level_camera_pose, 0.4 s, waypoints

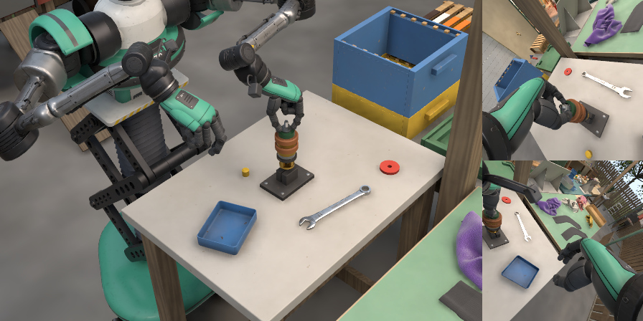R -125 824 1039, 0 100 0, 94 0 -34, 32, tips 15 23 125, 24 70 125, 6 70 125, -10 40 66, -22 39 60. L 54 937 1242, 0 100 0, -98 0 -18, 11, tips 17 -28 124, 16 -64 126, 7 -44 66, -10 -42 59, -22 -41 53. Base. Camera 1941, -4 64 77, 100 6 0
R469706510500600500594500466032t500500500i500500500m500500500r500500500l500500500 L514734560500600500402500482011t500500500i500500500m500500500r500500500l500500500 B500500500

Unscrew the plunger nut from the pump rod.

R469706510501600500594499467032m500501499r500501499l501500500 L513734559500600499401500483014t498501500i499497500m500501506r500501505l500501504
